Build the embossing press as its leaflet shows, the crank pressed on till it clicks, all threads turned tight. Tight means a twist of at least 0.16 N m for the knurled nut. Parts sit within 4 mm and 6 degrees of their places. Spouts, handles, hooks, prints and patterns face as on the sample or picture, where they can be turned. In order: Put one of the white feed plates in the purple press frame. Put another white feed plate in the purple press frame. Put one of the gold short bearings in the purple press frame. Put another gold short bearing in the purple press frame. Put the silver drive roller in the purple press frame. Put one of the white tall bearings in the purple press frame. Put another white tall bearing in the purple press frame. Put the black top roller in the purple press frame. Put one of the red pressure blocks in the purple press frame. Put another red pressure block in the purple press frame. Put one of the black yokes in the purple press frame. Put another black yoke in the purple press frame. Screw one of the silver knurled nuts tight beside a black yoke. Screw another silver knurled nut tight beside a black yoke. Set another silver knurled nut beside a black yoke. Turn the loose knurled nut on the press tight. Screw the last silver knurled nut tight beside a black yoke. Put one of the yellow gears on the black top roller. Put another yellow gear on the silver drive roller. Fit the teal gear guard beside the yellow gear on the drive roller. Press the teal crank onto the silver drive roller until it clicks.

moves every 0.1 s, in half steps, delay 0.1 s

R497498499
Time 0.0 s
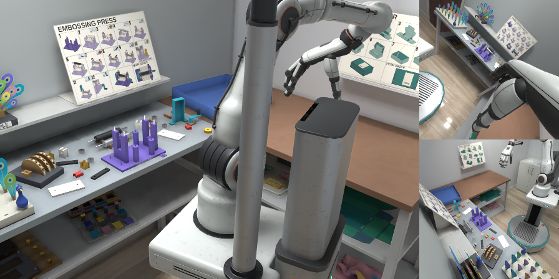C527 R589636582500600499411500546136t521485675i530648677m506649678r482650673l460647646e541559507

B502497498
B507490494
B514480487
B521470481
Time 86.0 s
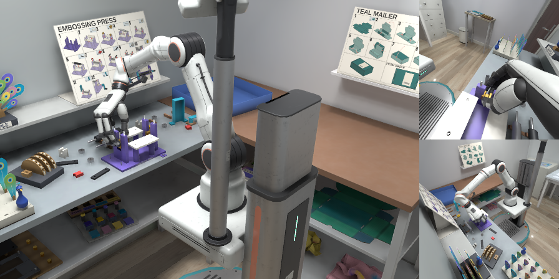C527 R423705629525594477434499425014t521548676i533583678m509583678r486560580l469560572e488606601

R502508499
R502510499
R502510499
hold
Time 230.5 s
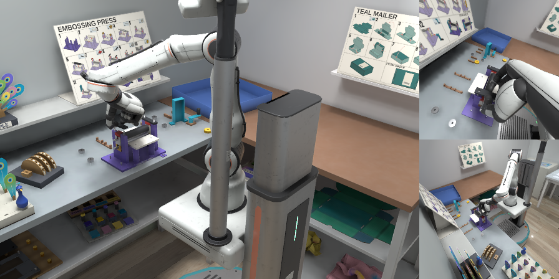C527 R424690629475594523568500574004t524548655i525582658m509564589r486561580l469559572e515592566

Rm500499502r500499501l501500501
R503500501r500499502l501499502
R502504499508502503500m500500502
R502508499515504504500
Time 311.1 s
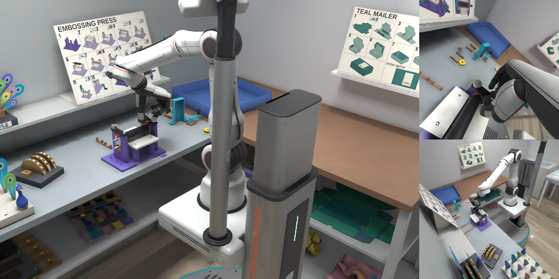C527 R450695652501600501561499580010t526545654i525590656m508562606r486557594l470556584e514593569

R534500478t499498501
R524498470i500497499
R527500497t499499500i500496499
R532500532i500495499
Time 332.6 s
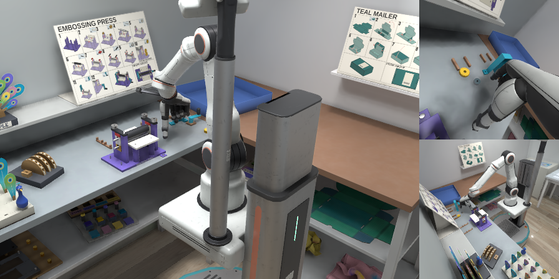C527 R467718688500600501522499597091t522490676i522643678m509562605r486557594l470555584e509595583

R497498503t500510499i500490499
R497498503t500509499i500491499
R497498503t500512500i500488500
R496498506t500514500i500486500
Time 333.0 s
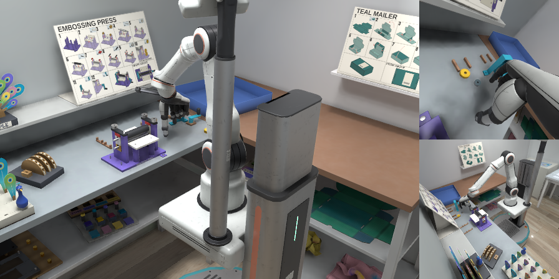C527 R466718689500600501522499597068t522506676i522628678m509562605r486557594l470556584e509595583

R496496506500502500500t500512500i500487499
R496496506t500509496i500487490
R493496510t500509491i501488482
R492498512t501510483i502489482
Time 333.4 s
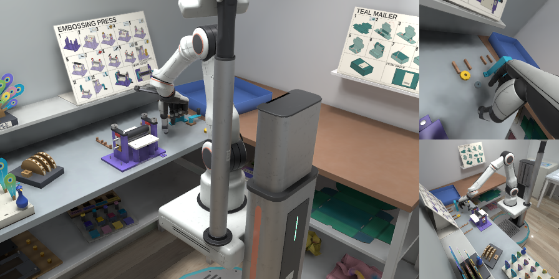C527 R465717691500600500523499597041t522522674i522607671m509562605r486557594l470556584e508595584

R491496513500502500500t501506488i502490490
R491496513t500503491i500497496
R489496514500502500500t501505494i500497499
R491496513t501504495i500498500
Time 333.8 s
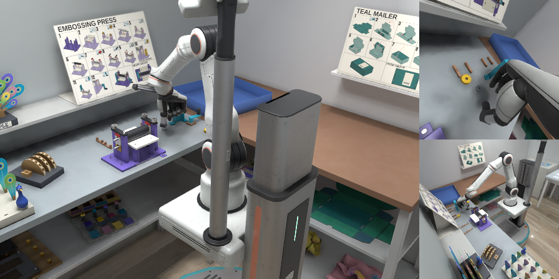C527 R463717694501600500524500597028t523530658i524597656m509562605r486557594l470556584e506596587

R492496510500502500500t501503497
R492496510t500502499
R492498510t500504500i500499500
R493500510501502502500t500503500i500498499
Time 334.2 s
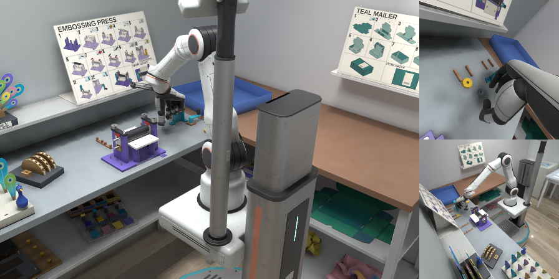C527 R460716697501600500525500597022t523535654i524595657m509562605r486557594l470556584e504597589

R494500507t501506499i501494498m500500497r500500497l501500498
R496500506t500501500i500499500m500500501r500500499l501500500
R496500506i500502501m500500501r500500501
R495500509t500499501
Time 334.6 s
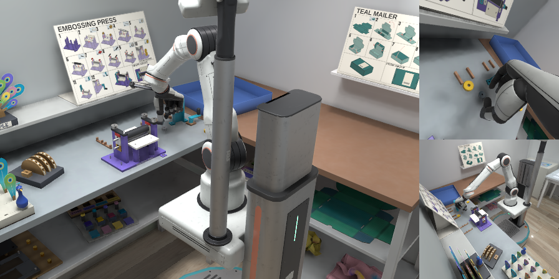C527 R459717699500600500526500597017t524539654i524593656m509561605r486557593l470556584e503598591

R496500506l500500501
R499500503500502500500
R500502500
hold
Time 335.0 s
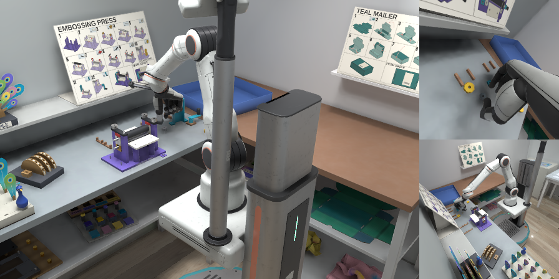C527 R458717700500600500527500596018t524538655i524595657m509562605r486557594l470555585e502599593

R502502499
hold
R502502499
hold
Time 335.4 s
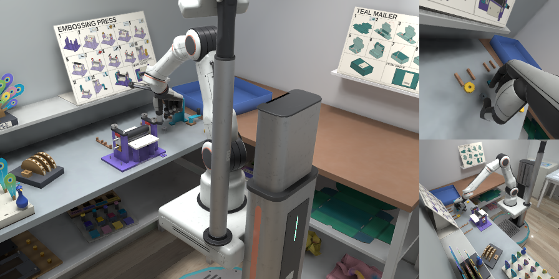C527 R458718700500600500527500596018t524538655i524595657m509562605r486557594l470555585e502599593

R499500498
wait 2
R502498499
R502500499
R503508501500502500500
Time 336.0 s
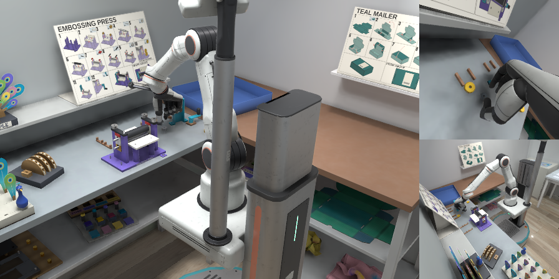C527 R458718700500600500527500596018t524538655i524595657m509562605r486557594l470555585e502599593

R503518501500504500500
R503530503500506500500
R505538502500508500500
R503536501
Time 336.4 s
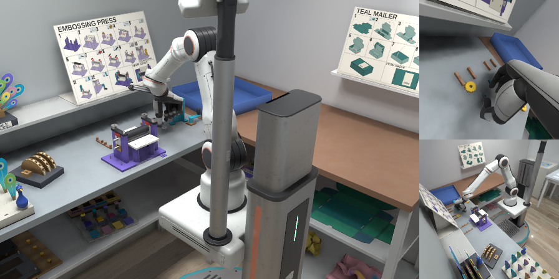C527 R458722701500600500529500596018t524538655i524595657m509562605r486557594l470555585e500600596

R502526499t501503500i500497500
R501516497t500506500i500495500
R502508499t500505500i500495500
Ri501495500
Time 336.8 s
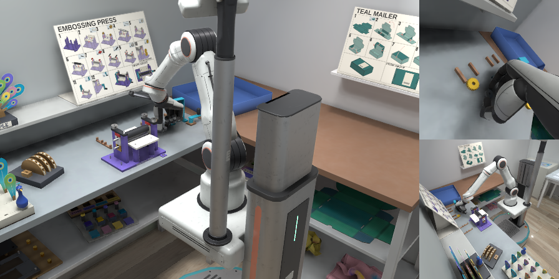C527 R459728701500600500532500595014t524541655i524592657m509562605r486557594l470555585e498602599

Ri500495500
Rt500502500i500495500
Rt500499499i500498499r500500499
Rt501503497i501496497m500500497r500500497l500500497
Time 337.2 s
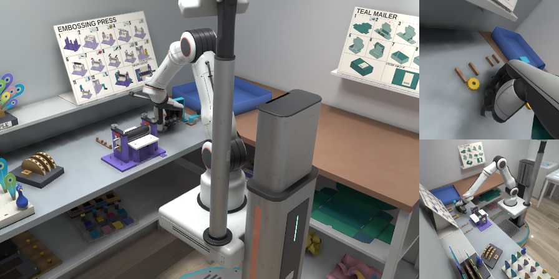C527 R459729701500600500532500595009t524544655i525588657m509561605r486557594l470555585e498602599

Rt501507496i501493496m500499495r500500496l501500496
Ri501493497r500500496l501501496
R499492498501502502500t500508498i501492498m500500495r500500496l501501496
R498484496t500507498i501493498m500500495r500500496l501501496
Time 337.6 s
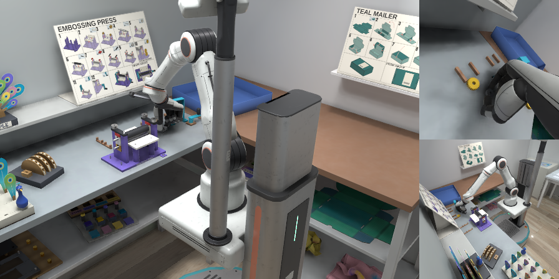C527 R459729701500600500532500595007t525545653i525586656m509561601r486557590l470556581e498602599

R495466489500498500500t500504500i500496499m500500496r500501496l501501497
R493448479500494500500t501503500i501497499m500500496r500501496l500501497
R489426466500488500500t501503499i501496498m500500496r500501496l500501497
R487412456500484500500m500501496r499501496l500501497
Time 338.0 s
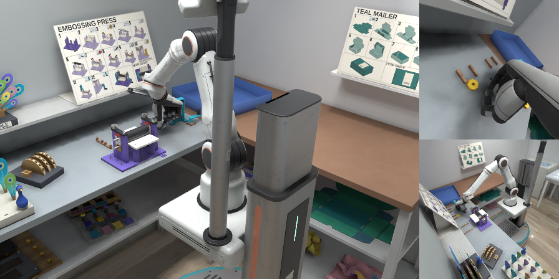C527 R457722699500600500530500595008t524544655i525586657m509561595r486558585l470557576e500600595

R481402449500482500500t500505498
R481402447498482501500t500506498i501495498m500502498r499502498l500501498
R481402447498480501500t500507497i501494497m500502498r500502498
R480404445497480499500t501508497i501493497
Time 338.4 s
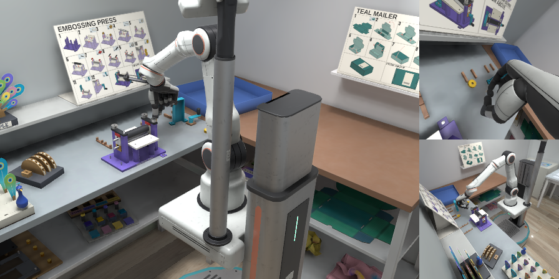C527 R454703689500600501519499598008t524544654i525586656m509562591r486559581l469559573e509594580

R478418437497480499500t501508497i501492496r500502499
R473436431498480501500
R469460417498480501500t501509497i502491496
R463480405498480501500
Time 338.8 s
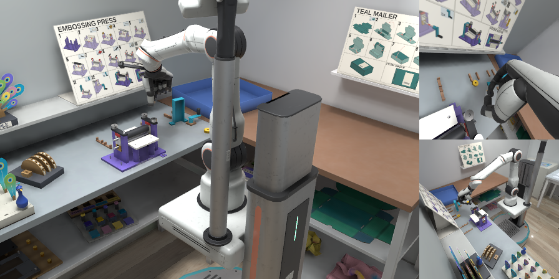C527 R449685676500600501504499600008t524545654i525586656m509564589r486561580l469559572e519592567

R460496397497482499500
R459500394496482500500
R459506394496480500500
R459510394496478502500
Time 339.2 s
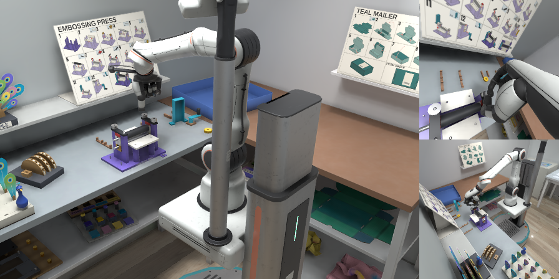C527 R440683654500600502490498600008t525545654i526586656m509564589r486561580l469559572e528593559

R460516397496480502500
R462518401496482502500
R467524418496484500500
R477524444496488500500
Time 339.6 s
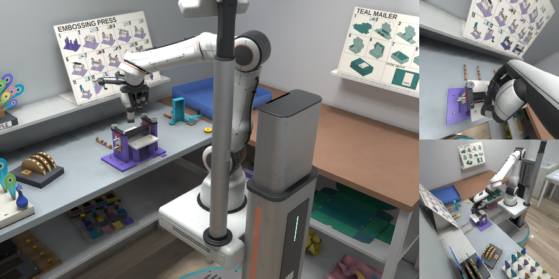C527 R432686632500600502476498597008t525545654i526586656m509564589r486561580l469559572e535594558

R487522471
R496516491
Rt501507498i501493497
Rt501505499i500495498r499500499
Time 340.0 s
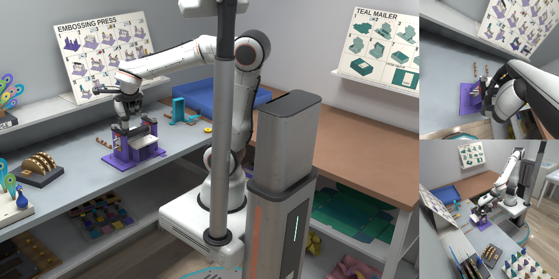C527 R428690624500600501471499596008t525545654i526585656m509564589r486561580l469559572e535594560

Rt501504499i500496499
Rr499500500
Rm500500501l500500501
Rt500504499r500500501
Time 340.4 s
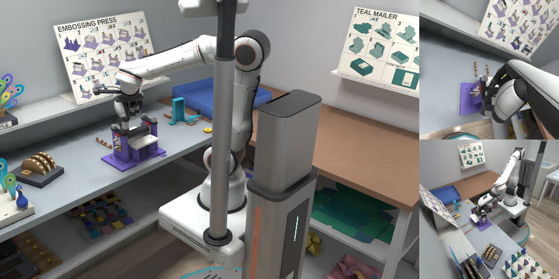C527 R428691624500600500471500596009t525545655i525586657m509564589r485561579l469559572e535594560

hold
R501502502
hold
hold
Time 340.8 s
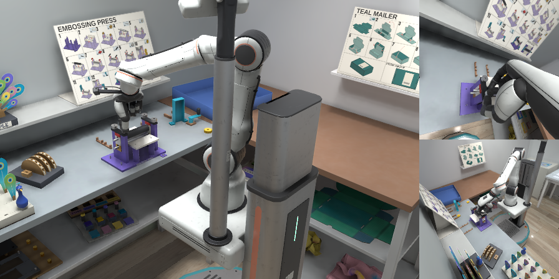C527 R428691624500600500471500596009t525544655i525586657m509564590r485561581l468559573e535594560

hold
hold
R502500499506500499500
R504500498510500498500
R504500498
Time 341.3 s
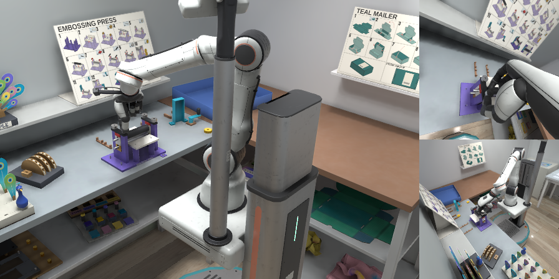C527 R428691625500600502471498596009t525544655i525586657m509564590r485561581l468559573e535594560

R502502499
R501508502
R501510502
R503510501
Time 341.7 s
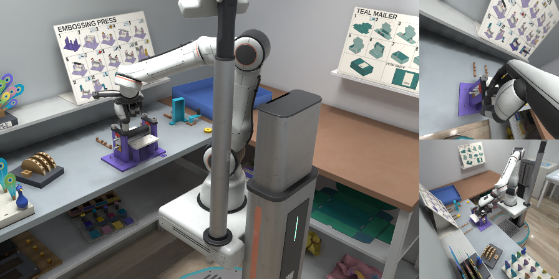C527 R429692624501600504471496596009t525544655i525586657m509564590r485561581l468559573e535594560

R502510499
R502510499
hold
hold
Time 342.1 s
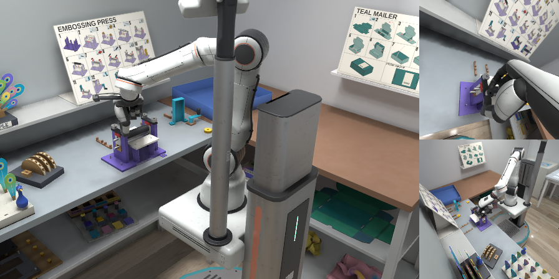C527 R429694625501600504471496596009t525545655i525586657m509564590r485561581l468559573e534594560

Rt500505498i501494497r500500499
Ri501493496m500500499l501500499
R500500500500506500500t500507498i501492496
R501500502496526502500i501491496
R503502501493552503500i501492497r500501499
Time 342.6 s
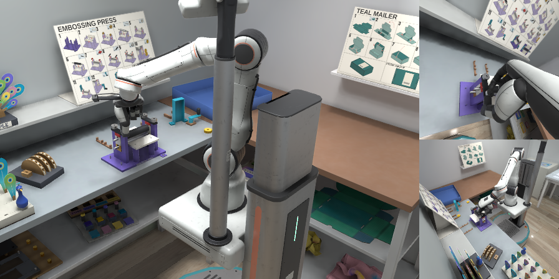C527 R429694625501600504475497597008t524545655i525586657m509564589r486561580l469559572e533593561

R502502499495578502500t500506498i501493497
R501502497497594499500t501508497i502492496
R499502498499586498500i502491496
R499502498499566498500t501507497i501493496
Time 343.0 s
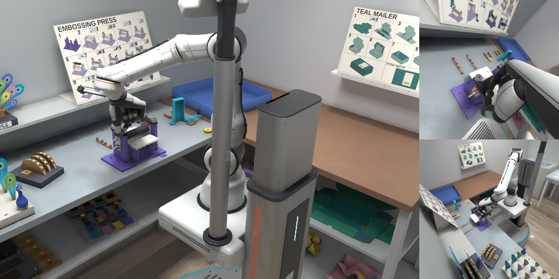C527 R429694624499600501533500594008t524545655i526586656m509564589r486561579l469559572e519592566

R502500499499540498500t500502499i500497499
R504502498t500499500i499500500
R502500495t500498500i500501500
R499500487t500498500i500502500
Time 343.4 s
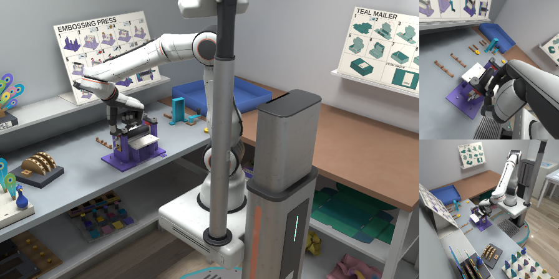C527 R429695624500600501555499584010t524544655i525587656m509564589r486561579l469559572e508593568

R505500476
R512500468
R524502494i500496499
R531502530i500494498
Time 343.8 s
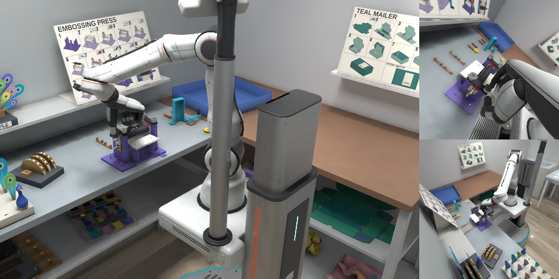C527 R430695620500600501555499584014t524543655i524592657m509564589r486561579l469559572e510593568

R509500535t500501500i500497499m500500501r500500501l500500501
R479498516i500501500m500499507r500499502l500499502
R468498517t502503500m500499507r500499502
R476498529500500500500m500499506r500499502l500499502
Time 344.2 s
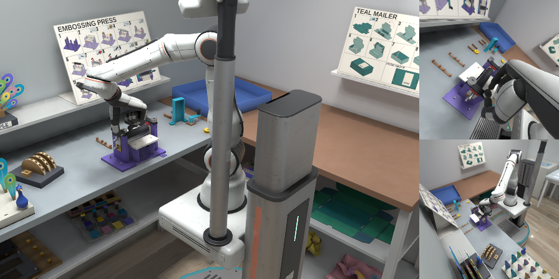C527 R430695625500600500554500584013t522541655i525589656m509563594r486560581l468559574e510593568

R476498506t503504499r500499503l501500502
R473500470l501500502
R493500466m500500501r500499503l501500502
R525498487t499500500m500500504r500499503l500499502
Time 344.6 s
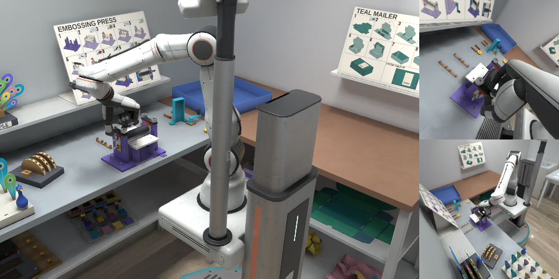C527 R424695624500600500554500584011t525544655i525591657m509562598r486559584l469558576e505594569

R536500482l500499502
R528498470i500497499r500500503l500500502
R528498494t500499500i500496499r500500503l501500502
R531500530i500494498l501500502
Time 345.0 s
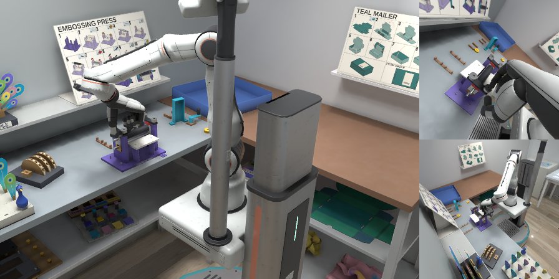C527 R430695620500600500554500584012t524544655i524593657m509562601r486558588l469557579e510593568

R509500533i500497499r500499502
R478500514i500500501m500500502r500499502l500500502
R469498518i500501501r500499502l500499502
R476498530t503503499i500501500
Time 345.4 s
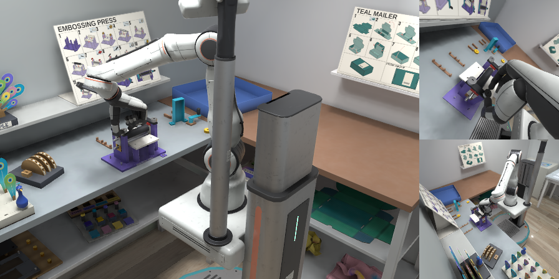C527 R430695625500600500554500584013t523541655i525589657m509562602r486557591l469557581e510593568

R476498504t503504499l501499501
R473500468t502506499
R492500468t500503500r500500501l501500501
R522498490t499500500m500500501l500500501
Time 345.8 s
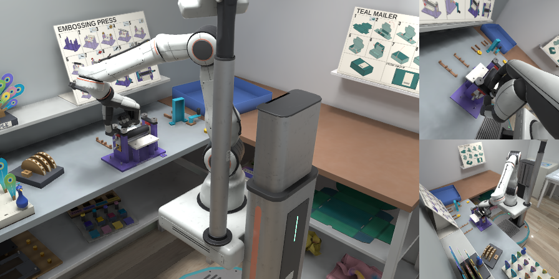C527 R424695624500600500554499584011t526545655i525591657m509562603r486557592l470556583e505594569

R531500501t499499500
R521498502i500497499
R510498502
Ri500497500
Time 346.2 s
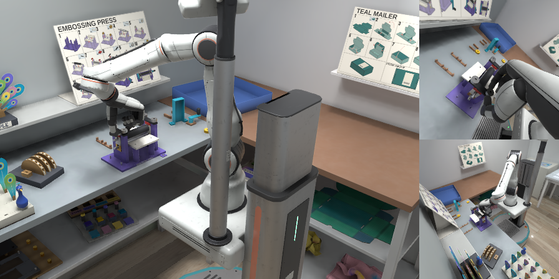C527 R429695624500600500554500584010t525544655i525590657m509562604r486557593l469556583e508593568

Ri500498500
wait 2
R501500497
R499498494
R504498480
R513498470i500498499
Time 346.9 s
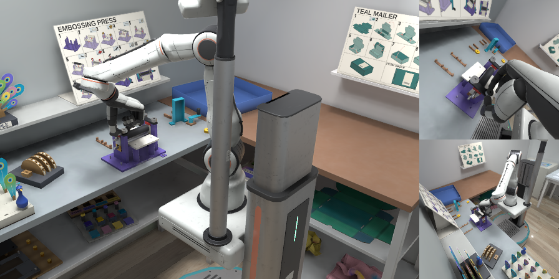C527 R429695623500600500554500584011t525544655i525590657m509562604r486557593l469556583e508593568

R526500495
R532500532i501495498
R509500533i500498499l501500501
R478498514i500501500m500500501r500500501
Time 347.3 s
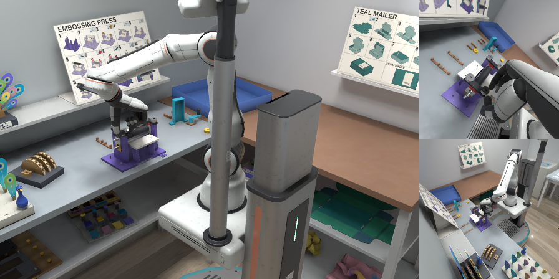C527 R433695623500600500554500584010t525544655i525589656m509562604r486557593l469556583e513593567

R469498518
R476500530
R476500506t503505498
R472500471t503508498
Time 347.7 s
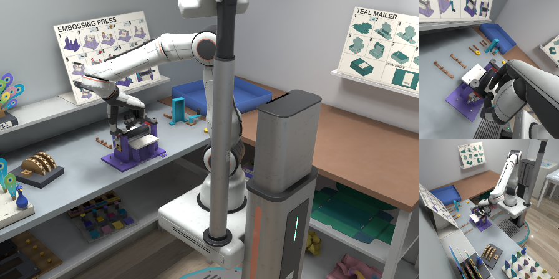C527 R428695627500600500554500584016t523538656i525590656m509562605r486557594l470556584e507593569

R494498468t501504499
R525498487t499500500
R536500482
R528498470i500497500
